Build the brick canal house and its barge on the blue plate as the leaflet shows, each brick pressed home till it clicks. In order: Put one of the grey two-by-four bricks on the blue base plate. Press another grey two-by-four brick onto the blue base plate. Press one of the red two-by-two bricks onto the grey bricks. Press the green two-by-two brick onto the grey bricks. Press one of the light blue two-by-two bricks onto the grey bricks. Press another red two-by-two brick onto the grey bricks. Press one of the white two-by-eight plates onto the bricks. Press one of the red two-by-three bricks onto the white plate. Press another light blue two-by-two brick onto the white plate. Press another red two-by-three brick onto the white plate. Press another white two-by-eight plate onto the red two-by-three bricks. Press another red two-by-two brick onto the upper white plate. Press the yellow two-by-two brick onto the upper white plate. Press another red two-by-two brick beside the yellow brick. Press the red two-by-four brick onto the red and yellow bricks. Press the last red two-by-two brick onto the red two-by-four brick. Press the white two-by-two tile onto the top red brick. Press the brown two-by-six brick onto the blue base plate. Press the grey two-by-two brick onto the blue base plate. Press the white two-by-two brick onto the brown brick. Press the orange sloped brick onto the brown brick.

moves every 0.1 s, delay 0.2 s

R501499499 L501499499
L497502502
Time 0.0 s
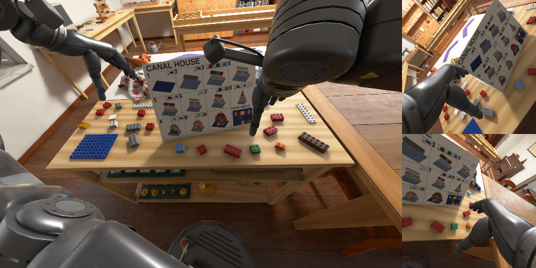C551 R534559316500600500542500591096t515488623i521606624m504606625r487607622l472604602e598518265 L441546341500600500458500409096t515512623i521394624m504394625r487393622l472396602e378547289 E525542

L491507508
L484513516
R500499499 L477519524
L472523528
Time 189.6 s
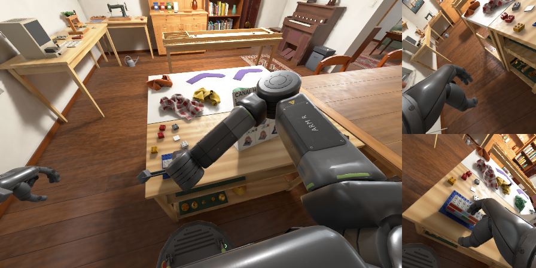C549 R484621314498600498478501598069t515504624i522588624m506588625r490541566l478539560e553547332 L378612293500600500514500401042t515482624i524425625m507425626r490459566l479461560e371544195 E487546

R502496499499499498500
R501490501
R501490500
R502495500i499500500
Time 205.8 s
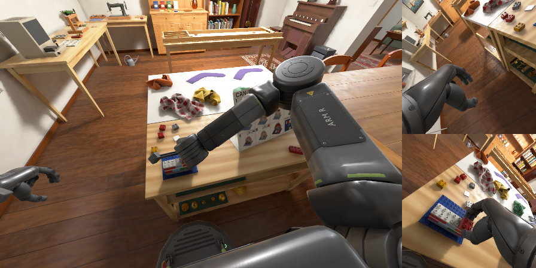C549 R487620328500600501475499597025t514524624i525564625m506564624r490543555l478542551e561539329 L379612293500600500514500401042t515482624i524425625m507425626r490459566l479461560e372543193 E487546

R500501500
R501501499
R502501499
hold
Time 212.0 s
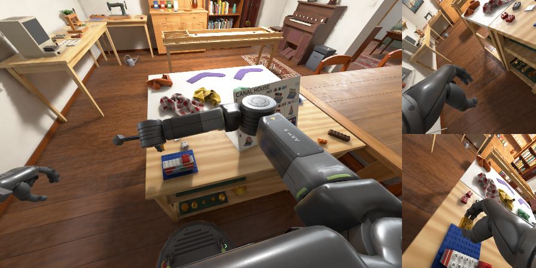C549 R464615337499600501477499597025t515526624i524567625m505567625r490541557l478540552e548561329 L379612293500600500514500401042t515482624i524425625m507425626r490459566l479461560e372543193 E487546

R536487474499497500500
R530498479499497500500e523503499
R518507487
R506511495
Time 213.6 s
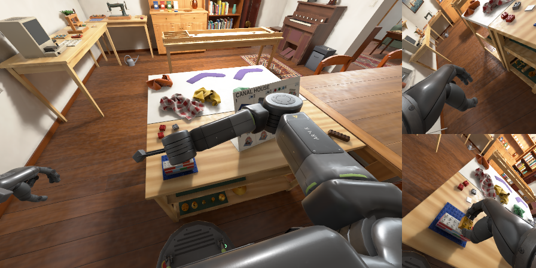C549 R480614325500600500473500596025t515526624i523567625m506567625r490542556l478541551e561562329 L379612293500600500514500401042t515482624i524425625m507425626r490459566l479461560e372543194 E487546

R502509500
R502508501
R502507501
R502505500
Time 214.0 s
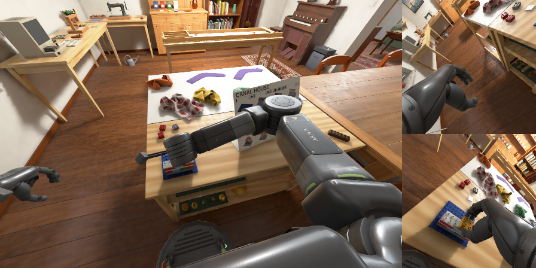C549 R480618325500600500472500596025t515526624i523567625m506567625r490542556l478541551e562564329 L379612293500600500514500401042t515482624i524425625m507425626r490459566l479461560e372543194 E487546

R501505500
R501507500
R501509500
R501511500
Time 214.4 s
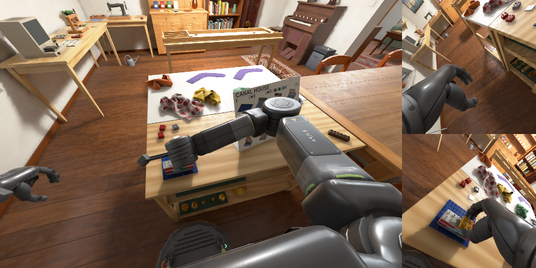C549 R480620326500600500472500596025t515526624i523567625m506566625r490542556l478541551e562565329 L379612293500600500514500401042t515482624i524425625m507425626r490459566l479461560e372543194 E487546

R501511500500500499500
R502511500
R502511500
hold
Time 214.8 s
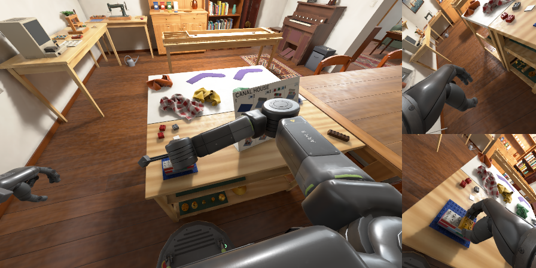C549 R480621326499600501472499596025t515526624i523566625m506566625r490542556l478541551e561566329 L378612293500600500514500401042t515482624i524425625m507425626r490459566l479461560e372543194 E487546

hold
R501506500t502519495i499491498m500492497
R501502500t500501500i500500501m500499500
R501501500t500499500i500501500m500501500
R501499500t500499500i500501500m500501500
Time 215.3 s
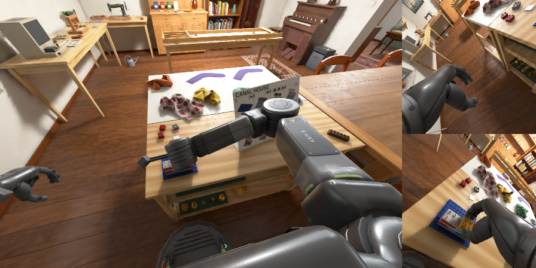C549 R480621326500600500472500596027t515525624i523567625m506566625r490542556l478541551e561565329 L378612293500600500514500401042t515482624i524425625m507425626r490459566l479461560e372543194 E487546

R501490500t500499500i500502500m500502500
R500480502t500498500i500503500m500502500
R494477511t500492500i500509500m500508500r500500503l500499502
R487482523t500489500i500513500m500512500r500499504l501498505
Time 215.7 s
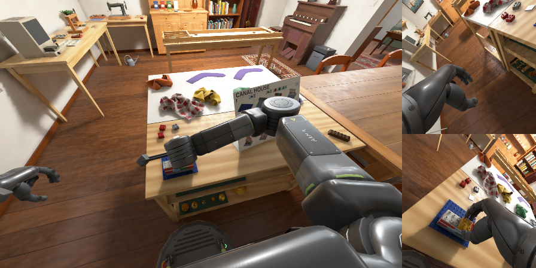C549 R480617326500600500472500596032t515522624i523569625m506569625r490542556l478541551e562563329 L379612293500600500514500401042t515482624i524425625m507425626r490459566l479461560e372543194 E487546

R479493534500499500500i500509500r500498508
R474502542
R473508546500499500500t500499500l500500502
R473510546500498501500r500500502l500500502
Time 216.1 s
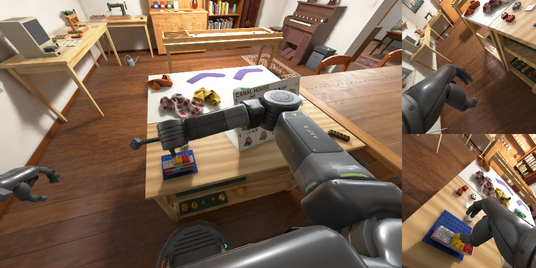C549 R472613339501600500471500596053t514512624i523581625m506580625r490540563l479539556e557559330 L379612293500600500514500401042t515482624i524425625m507425626r490459566l479461560e372543194 E487546

R473512545m501501500
R473513544r500500501l500500502
R473515544501499500500
R474516543
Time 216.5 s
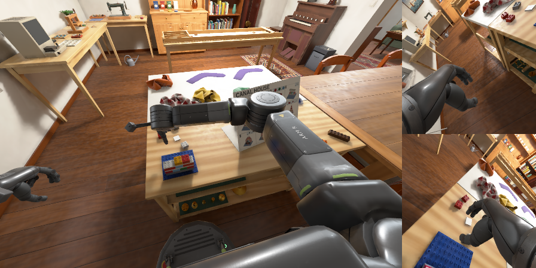C549 R458619360501600499469501595054t514512624i523581625m507581625r490540565l478539559e547561329 L379612293500600500514500401042t515482624i524425625m507425626r490459566l479461560e372543193 E487546

R477520538501499501500
R482523530501499501500
R490520518
R497515507
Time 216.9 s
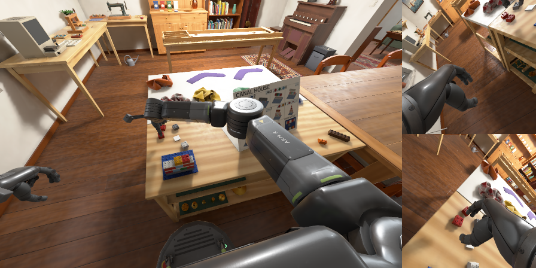C549 R450626374501600499468501595054t514512624i523581625m507581625r490540566l478539559e532565325 L379612293500600500514500401042t515482624i524425625m507425626r490459566l479461560e372543193 E487546

R500510501
R501506500
hold
hold
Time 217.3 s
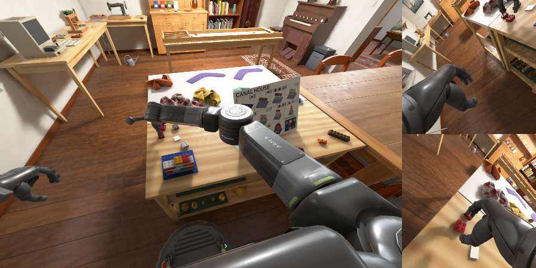C549 R449631376500600500468500595054t514512624i523581625m507581625r490540566l478539559e529568323 L379612293500600500514500401042t515482624i524425625m507425626r490459566l479461560e372543194 E487546

hold
R501499499
hold
R502499498
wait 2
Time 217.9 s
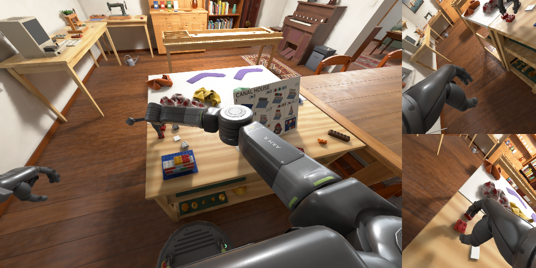C549 R449632376500600500468500595054t514512624i523581625m507581625r490540566l478539559e530568323 L379612293500600500514500401042t515482624i524425625m507425626r490459566l479461560e372543194 E487546

hold
R501506499500499500500t501505500i500495500m500495500
R501513499500498500500
R501516499t500505500i500495500m500495500
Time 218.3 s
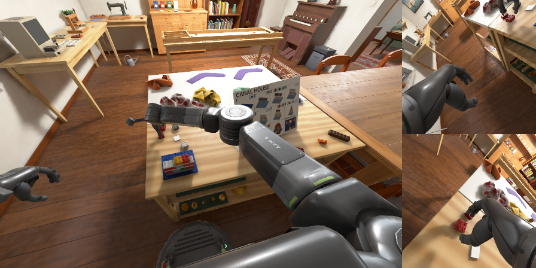C549 R449633376500600500467500594052t515513624i523580625m507580625r490540566l478539559e530568323 L379612293500600500514500401042t515482624i524425625m507425626r490459566l479461560e372543194 E487546

R501514499500499501500t500504500i500495500m500495500
R501510499t500504500i500495500m500496500
R501505500t500504500i500495500m500496500
Rt500504500i500495500m500496500
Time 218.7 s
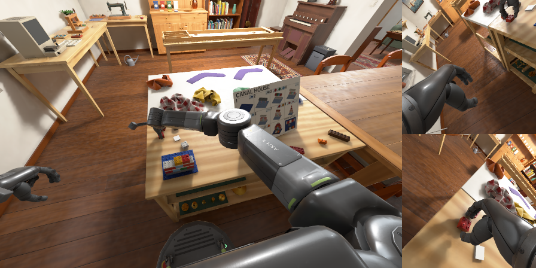C549 R449639376500600500466500594041t515518624i523574625m507574625r490540566l478539559e529572322 L379612293500600500514500401042t515482624i524425625m507425626r490459566l479461560e372543193 E487546

R501500499t500504500i500495500m500496500
Rt500504500i500495500m500496500
Rt500504500i500495500m500496500
Rt500499500i501500500m500496500
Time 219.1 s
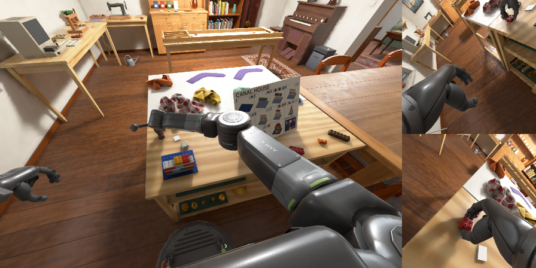C549 R449640376500600500466500594031t515523624i523568626m507569625r490540566l478539559e529572322 L379612293500600500514500401042t515482624i524425625m507425626r490459566l479461560e372543194 E487546

Rt500507499i500496499m499498500
Rt502522494i499490497m499492497r500501498l501500498
Rt503535488i497484495m499487494r500500497
R501497499t504536486i497481494m499484493l501500497
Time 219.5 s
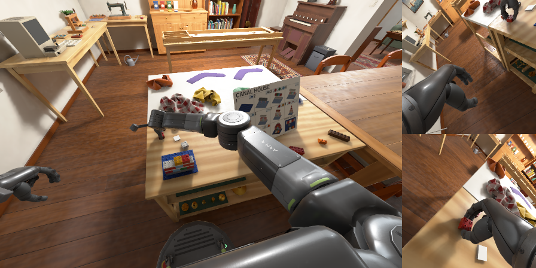C549 R449640376500600500466500594026t515525624i524566626m506567625r490541565l479539558e529572322 L379612293500600500514500401042t515482624i524425625m507425626r490459566l479461560e372543194 E487546

R501488499t504536486i497480493m499483493r500500497
R502477498r500500497l501500498e504492505
R506469489500501500500l500500498e514488508
R511465478500502500500r499500497l500500498e521484511
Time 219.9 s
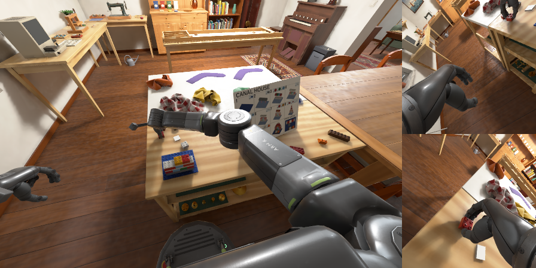C549 R449635375500600500466500594025t515526624i523566626m505566625r491540561l479539556e531570323 L379612293500600500514500401042t515482624i524425625m507425626r490459566l479461560e372543193 E487546

R516466467500503500500e526484511
R520471459499503500500r500501497l500501498
R521476455499503500500
R522477453500504499500
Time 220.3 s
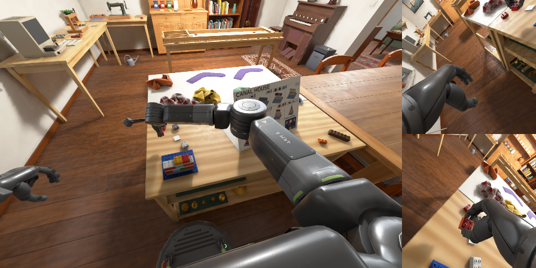C549 R455622363499600500469500595025t515526624i523566626m505566625r490540559l479540553e542564327 L379612293500600500514500401042t515482624i524425625m507425626r490459566l479461560e372543193 E487546

R522478453500504499500r499501499l500501499
R522479453499504499500
R522481453499504500500
R521484453499503500500t503536486r500501499l500501499
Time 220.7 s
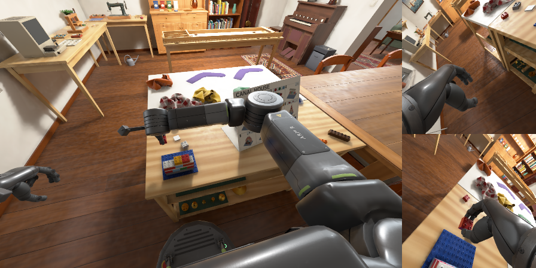C549 R463612343500600501475499597025t515526624i523566626m505566625r490541557l478541552e549559329 L379612293500600500514500401042t515482624i524425625m507425626r490459566l479461560e372543193 E487546

R520492459499503499500e502502500
R517500465499503499500
R510509479
R504513491
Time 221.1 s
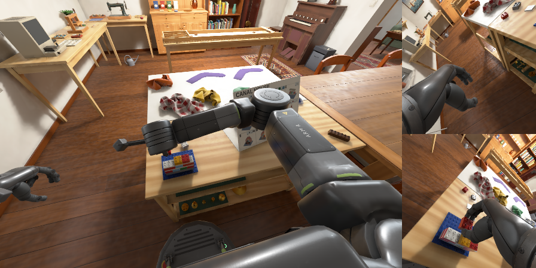C549 R472609325499600501479499598025t515526624i523566626m505566625r490542556l478542551e551559330 L379612293500600500514500401042t515482624i524425625m507425626r490459566l479461560e372543194 E487546

R501510499
R501505501
R501502500
hold
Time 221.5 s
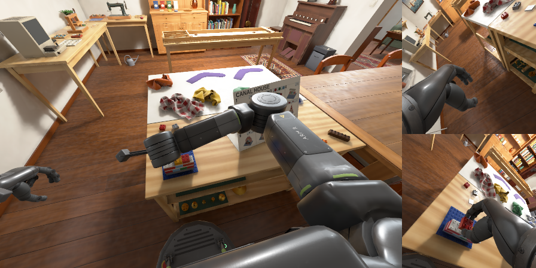C549 R472613324500600500479500598025t515526624i523566626m505566625r490542556l478542551e551561329 L379612293500600500514500401042t515482624i524425625m507425626r490459566l479461560e372543193 E487546

hold
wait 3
R501499501
hold
hold
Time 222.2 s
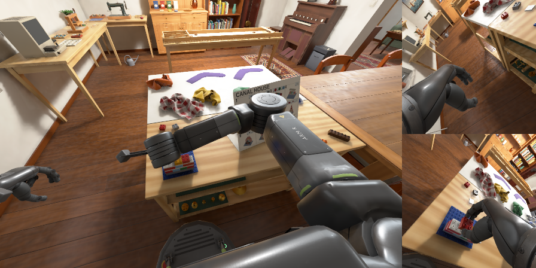C549 R472613324500600500479500598025t515526624i523566626m505566625r490542556l478542551e551561329 L379612293500600500514500401042t515482624i524425625m507425626r490459566l479461560e372543194 E487546

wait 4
R500503499
R500507499500499500500t502536486r500501500
R501510499
R502510500500499500500
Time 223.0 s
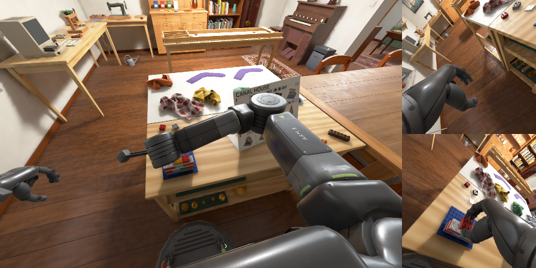C549 R472614324500600500479500598025t514526624i523566626m505566625r490542556l478542551e551562329 L379612293500600500514500401042t515482624i524425625m507425626r490459566l479461560e372543194 E487546

R502509500
R502507500
R502505500
R501505500
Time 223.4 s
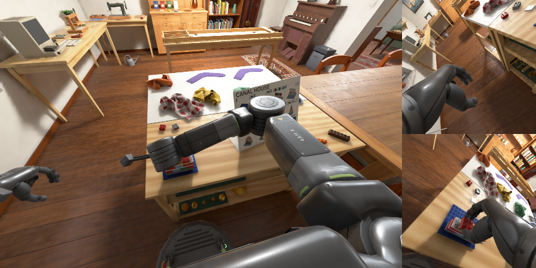C549 R472619323500600500478500598025t513526624i523565626m505567625r490543556l478542551e551564329 L379612293500600500514500401042t515482624i524425625m507425626r490459566l479461560e372543193 E487546

R501507500
R501510500
R501513500t505536486i498480493
R501515500
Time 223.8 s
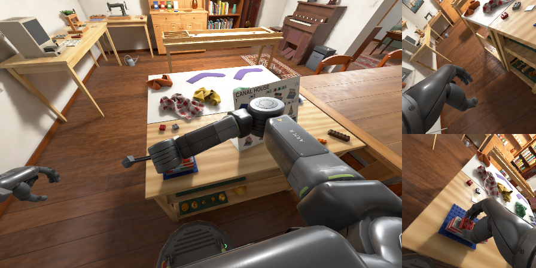C549 R472620324500600501478499598025t513526624i523565625m505566625r490543556l478542551e551565329 L379612293500600500514500401042t515482624i524425625m507425626r490459566l479461560e372543194 E487546

hold
hold
hold
R501504500
R501499500
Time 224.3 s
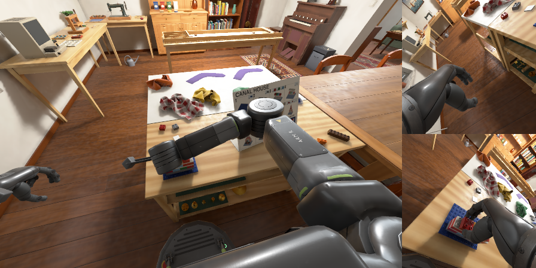C549 R472621324500600501478499598025t513525624i523565625m505566624r490543556l478542551e551566329 L378612293500600500514500401042t515482624i524425625m507425626r490459566l479461560e372543194 E487546

R502499501500501500500
R502500501500502500500
hold
R501501500
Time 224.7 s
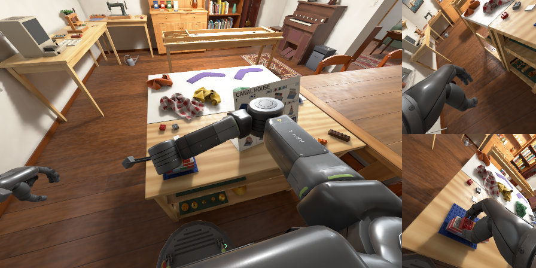C549 R472620324500600500480500598025t513525624i523565625m505566625r490543556l478542551e551565329 L379612293500600500514500401042t515482624i524425625m507425626r490459566l479461560e372543193 E487546

hold
R501501499
hold
R501502499
R501506500
R501511500
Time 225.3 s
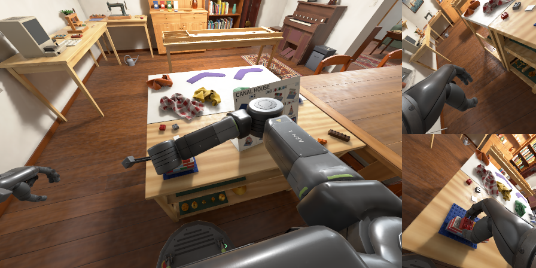C549 R472621324500600500480500598025t513525624i523565625m505566625r490543556l478542551e551565329 L379612293500600500514500401042t515482624i524425625m507425626r490459566l479461560e372543194 E487546

R501513500
R502515500
R502515500
R502515500
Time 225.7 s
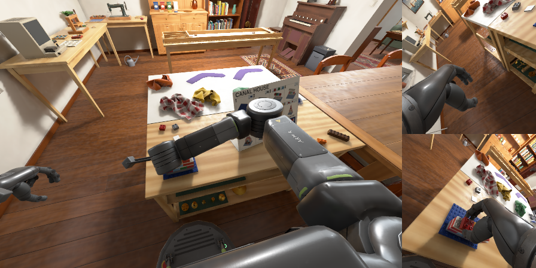C549 R472621325499600501480499598025t513525624i523564625m505566624r490543556l478542551e550566329 L378612293500600500514500401042t515482624i524425625m507425626r490459566l479461560e372543194 E487546

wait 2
R501508500t503520495i499491498m500492498
R501502500t500501500i500500501m500499500
R501501500t500499500i500501500m500501500
R501499500t500499500i500501500m500501500
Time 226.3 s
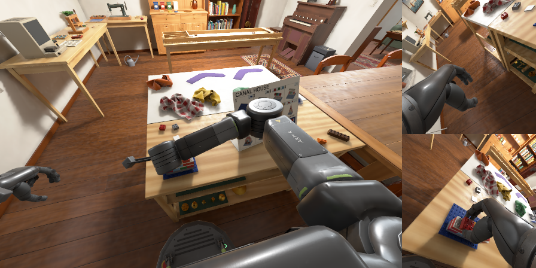C549 R472621324500600501480499598026t512524624i523565625m505566624r490543556l478542551e550565329 L378612293500600500514500401042t515482624i524425625m507425626r490459566l479461560e372543194 E487546

R501489500t500499500i500502500m500502500
R503479501t500498500i500502500m500502500
R513475508500499501500t501494499i500508499m500508500r500498503l501498502e516488502
R525477516500497500500t502496500m501506501r500497504l500499503e532489502
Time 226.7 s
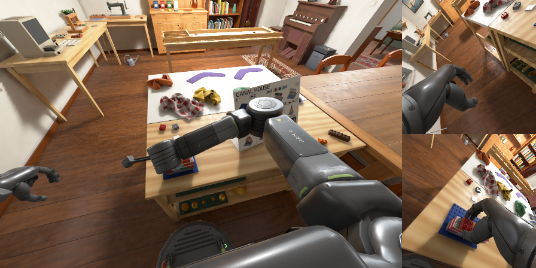C549 R472618324500600500480500598031t512521625i523567626m505568624r490543556l478542551e551563329 L379612293500600500514500401042t515482624i524425625m507425626r490459566l479461560e372543193 E487546

R537484524500495500500t502498500i500505500r500498506l501498506e548489500
R544492528500495500500t502501500r500500504l500500504
R547497529500495500500r500500503l500500502
R547500529500494500500r500500502l500500502
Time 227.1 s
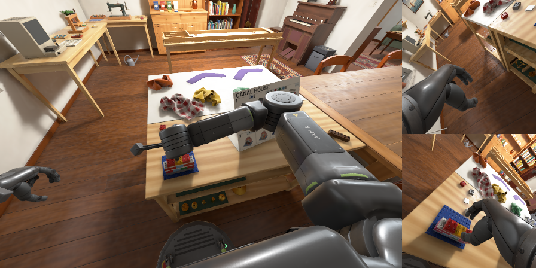C549 R484611331500600500475500597042t514517624i523574625m506575625r490540561l479540556e570558329 L379612293500600500514500401042t515482624i524425625m507425626r490459566l479461560e372543194 E487546

R547501529500494500500r500500502
R546502529500495500500r500500502
R544502528500495500500r500500502l500500501
R540501526500495500500
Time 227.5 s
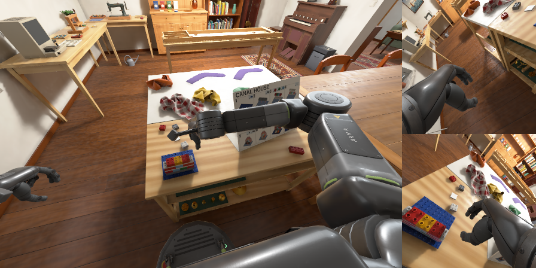C549 R503611344500600500467500594041t515518624i523574625m506575625r490540564l478540558e594556321 L378612293500600500514500401042t515482624i524425625m507425626r490459566l479461560e372543194 E487546

R532501520500496500500
R523500514l501499501
R512500507500499500500
hold
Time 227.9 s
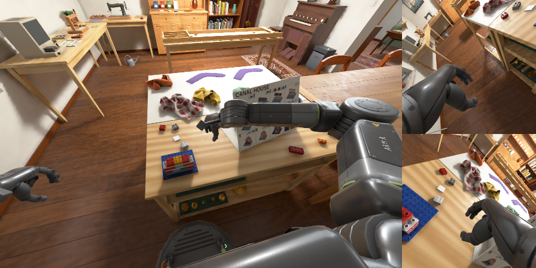C549 R519611354500600500461500592041t515518624i523574625m506575625r490540566l478539559e606555313 L378612293500600500514500401042t515482624i524425625m507425626r490459566l479461560e371543194 E487546

hold
hold
hold
R501500500 B500500499
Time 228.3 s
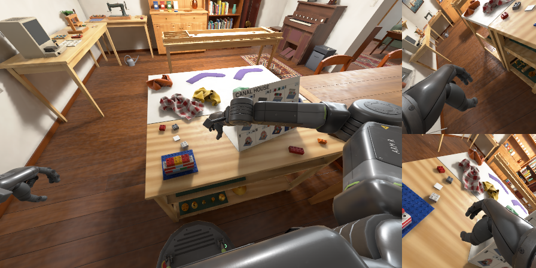C549 R520611355500600500461500592041t515518624i523574625m506575625r490540566l479539560e607555313 L378612293500600500514500401042t515482624i524425625m507425626r490459566l479461560e372543194 E487546

B497499491
B492498477
B487498461
B483498447
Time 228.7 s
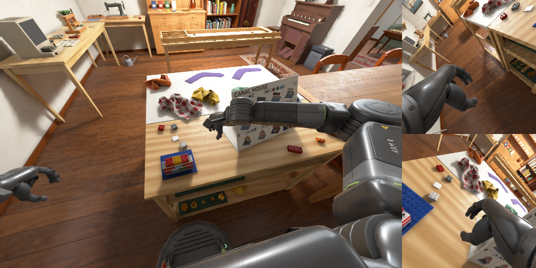C549 R520612354501600500461500592041t515518624i523574625m506575625r490540566l479539560e606555314 L378612292501600500514500401042t515482624i524425625m507425626r490459566l479461560e372543191 E487546

B479497437
B478497433
B478497432
B479497436
